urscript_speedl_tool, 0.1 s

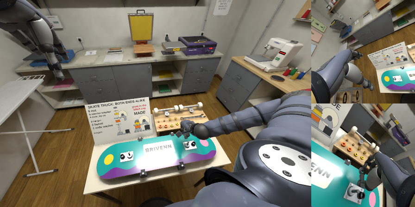R 177 636 383, -1 100 5, -18 -5 98, 13, tips 17 27 107, 17 64 109, 7 45 63, -10 42 56, -22 41 51. L -236 125 267, 0 100 0, 46 0 -89, 96, tips 15 12 123, 21 -106 124, 4 -106 125, -13 -107 122, -28 -104 102. Base. Camera 1628, 0 70 72, 100 0 0

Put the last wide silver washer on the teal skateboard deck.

speedl(in_tool([-0.050, -0.112, -0.032, 0.00, 0.00, 0.00]), a=5) # right
rq_move(255) # right
set_thumb([0.000, 0.000, 0.000]) # right
set_index([0.000, 0.000, 0.000]) # right
set_middle([0.000, 0.000, 0.000]) # right
set_ring([0.000, 0.000, 0.000]) # right
set_little([0.000, 0.000, 0.000]) # right
speedl(in_tool([0.000, 0.000, 0.000, 0.00, 0.00, 0.00]), a=5) # left
rq_move(0) # left
set_thumb([0.000, 0.000, 0.000]) # left
set_index([0.000, 0.000, 0.000]) # left
set_middle([0.000, 0.000, 0.000]) # left
set_ring([0.000, 0.000, 0.000]) # left
set_little([0.000, 0.000, 0.000]) # left
set_base([0.000, 0.000, 0.00])
